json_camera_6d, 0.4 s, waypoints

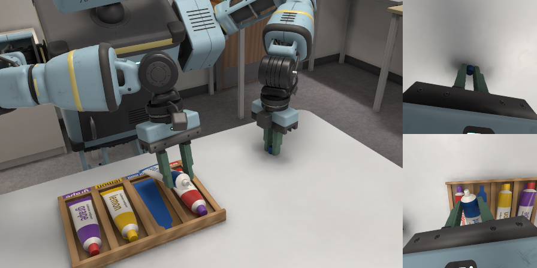R -44 84 738, 16 94 31, -82 30 -49, 36. L 181 36 970, 5 86 52, 61 39 -69, 16. Base. Camera 553, -5 -86 -51
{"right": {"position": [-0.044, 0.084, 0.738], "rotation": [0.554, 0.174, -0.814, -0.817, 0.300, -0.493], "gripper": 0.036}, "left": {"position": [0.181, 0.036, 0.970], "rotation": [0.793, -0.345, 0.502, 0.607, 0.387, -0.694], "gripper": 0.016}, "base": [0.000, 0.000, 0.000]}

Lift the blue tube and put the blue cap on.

{"right": {"position": [-0.009, 0.041, 0.737], "rotation": [0.630, -0.109, -0.769, -0.719, 0.293, -0.630], "gripper": 0.030}, "left": {"position": [0.181, 0.027, 0.965], "rotation": [0.793, -0.344, 0.502, 0.607, 0.387, -0.694], "gripper": 0.010}, "base": [0.000, 0.000, 0.000]}
